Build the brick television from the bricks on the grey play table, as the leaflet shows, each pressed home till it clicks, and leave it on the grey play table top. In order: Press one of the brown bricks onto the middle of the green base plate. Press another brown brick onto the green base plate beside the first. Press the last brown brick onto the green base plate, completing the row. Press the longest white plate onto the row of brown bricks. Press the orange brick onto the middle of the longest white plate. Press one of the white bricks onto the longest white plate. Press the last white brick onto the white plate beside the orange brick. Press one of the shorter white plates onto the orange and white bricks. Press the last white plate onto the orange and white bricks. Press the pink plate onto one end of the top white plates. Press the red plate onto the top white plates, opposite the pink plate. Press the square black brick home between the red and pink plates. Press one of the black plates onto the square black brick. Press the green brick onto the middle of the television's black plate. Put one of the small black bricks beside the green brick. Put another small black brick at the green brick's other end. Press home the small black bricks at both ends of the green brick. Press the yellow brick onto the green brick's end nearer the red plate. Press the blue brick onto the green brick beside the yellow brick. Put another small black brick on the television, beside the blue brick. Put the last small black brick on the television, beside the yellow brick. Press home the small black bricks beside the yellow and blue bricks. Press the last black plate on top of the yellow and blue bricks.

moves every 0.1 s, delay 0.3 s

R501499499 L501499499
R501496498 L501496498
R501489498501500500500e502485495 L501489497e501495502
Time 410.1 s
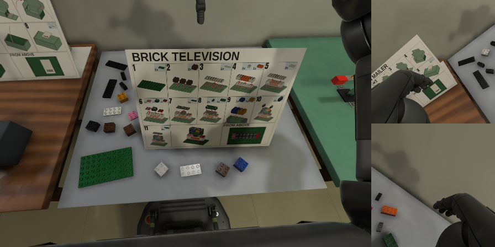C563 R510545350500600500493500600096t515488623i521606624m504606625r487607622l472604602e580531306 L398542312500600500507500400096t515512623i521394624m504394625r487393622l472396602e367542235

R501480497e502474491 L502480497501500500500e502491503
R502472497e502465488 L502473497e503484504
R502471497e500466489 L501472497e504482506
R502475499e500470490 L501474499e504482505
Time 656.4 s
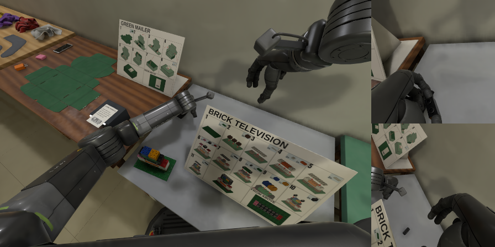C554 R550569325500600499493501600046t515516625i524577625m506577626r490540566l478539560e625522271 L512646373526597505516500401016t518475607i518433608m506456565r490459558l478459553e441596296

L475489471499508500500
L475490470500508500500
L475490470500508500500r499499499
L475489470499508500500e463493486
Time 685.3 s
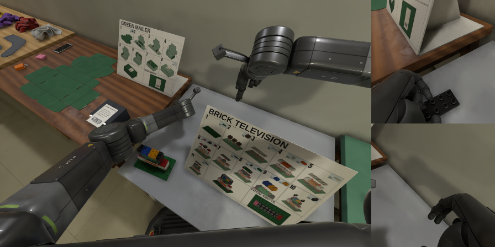C554 R548589345500600500532501595046t515516624i524577626m507577625r490540566l479539560e615539293 L501660383534590529575492435016t517475607i517433607m506456569r490460561l479460555e450593298

L491459483500511500500t500497498i501504498m500500497e456489504
L486465469500518499500t500496498i501506498m500499498r500499499l500499499e440491498
L480471458501524499500t499495497i501507497l500499499e429492490
L477476448501528499500t499494497i501508497r499499499e426492482
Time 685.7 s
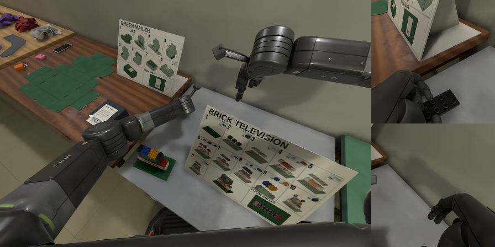C555 R548589345500600499532501595046t515516624i524577626m507577625r490540566l479539560e614539293 L500652382534590528574492433016t518475607i517433608m506456565r490459558l479459552e445591299

L474480441500530499500t500493497i502509497r499499499e426489475
L473480437500531499500t500492497i502510496r500499499e431484471
L473479437500530499500e436479468
L474478438499529499500e443475466
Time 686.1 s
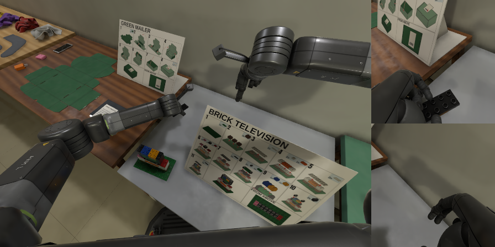C554 R548589345500600499532501595046t515516624i524577626m507577625r490540566l479539560e615539293 L494640367542589518551493414016t517475607i517433608m506455563r490458557l478458551e419588296

L475477438499529499500e448471464
L475475438499530499500e451467461
L476477440499529499500e458467461
L477480445499527498500e465469461
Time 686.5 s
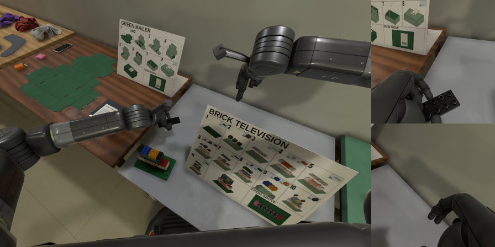C554 R549588345500600499532501595046t515516624i524577626m507577625r490540566l479539560e615539293 L484632342546589500514493401016t517475607i518433608m506455563r490457556l478458551e394580284

L481489453499524498500
L487503466500518499500
L493511479500511499500
L497509491t501494497i501509496
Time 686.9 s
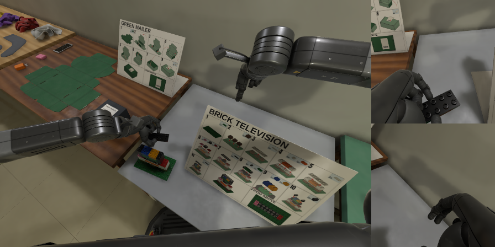C554 R549589346500600500532501595046t515516624i524577626m507577625r490540566l479539560e615539293 L475623318543588482475492403016t517475607i518433608m506455563r490457556l478458551e377568269

L499502498499502500500t500497498i500506498
L500499500t500498498i500505498
hold
hold
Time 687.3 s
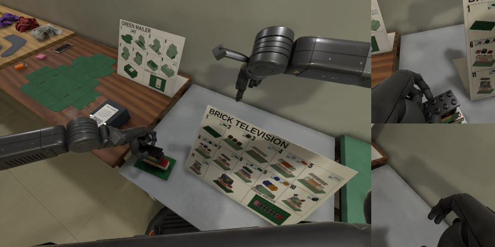C554 R549589346500600500532501595046t515516624i524577626m507577625r490540566l479539560e615539294 L471625308541588475459493409016t517475607i518433608m506455563r490457556l478458551e373566261

Lr500500501
hold
L501500500
hold
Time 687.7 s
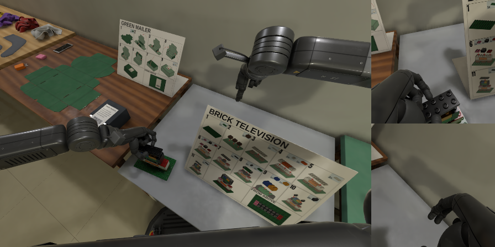C554 R549588346500600500532501595046t515516624i524577626m507577625r490540566l479539560e615539293 L471625308540588474458492410017t518475607i517433608m506455563r490457556l478458551e373565262

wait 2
L500500499502502500500
L500500498504505500500
L500501498505506500500
L500500499505505500500
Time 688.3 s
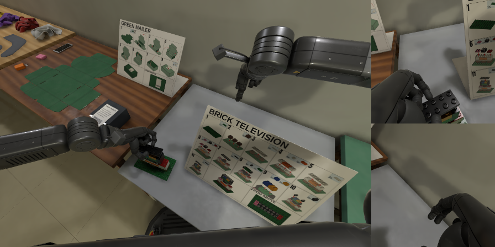C554 R549589346500600500532501595046t515516624i524577626m507577625r490540566l479539560e615539293 L471625308540588474458492410017t518475607i517433608m506455563r490457557l478458551e373565262

L500500499
hold
hold
hold
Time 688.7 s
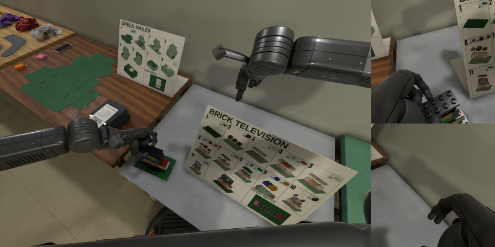C554 R549589346500600500532501595046t515516624i524577626m507577625r490540566l479539560e615539293 L471626308538589476452497412017t518475607i517433608m506455563r490457557l478458551e373566261

L500501500
L500504500
L500504499500501499500
L501503499
L500502499
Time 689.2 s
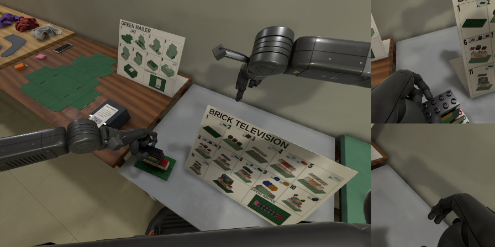C554 R549589346500600500532501595046t515516624i524577626m507577625r490540566l479539560e615539293 L471626308538590477451498413017t518475607i517433608m506455563r490457557l478458551e373566261

L500502499
L500501499
hold
hold
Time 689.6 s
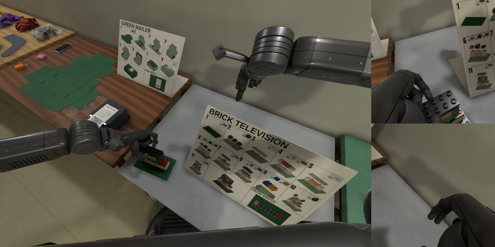C554 R549589346500600500532501595046t515516624i524577626m507577625r490540566l479539560e615539293 L471628308539589476451499413017t518475607i517433608m506455563r490457557l478458551e373566261

Lt500499500i501503499
L500499499t500500501i500501500
Lt500501500i500499500
L500498499t500502500i500498500
L500494499500500499500t500503500i500497500
L500488498500500501500t499503500i499497500
L499480493503499513500t498507500i499492500m500501504r500501502l500501503
L497474487505497526500t498505499i499494499m500502507r500500504
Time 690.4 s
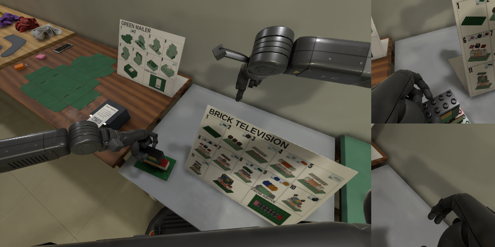C554 R549589346500600500532501595046t515516624i524577626m507577625r490540566l479539560e615539293 L471628308539589476451498413019t518477607i517431608m506455563r490457557l478458551e373566261

L495476485507495533500t500503499m500502507r500501503l501502506e518487536
L495483486506493533500m500500506r500503504e526488547
L496491491504495523500m500499504r500502504l500500503
Lm500499503r500501503l500500502
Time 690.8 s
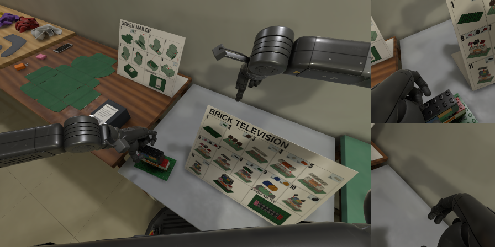C554 R549588346500600500532500595046t515516624i524577626m507577625r490540566l479539560e615539294 L469620305519596481454492412028t516483607i516424608m506457568r490458560l478459554e374564264

Lt499500500r500500502
Lr500500502
Ll500500501
Lt500500501i500499502m500500501
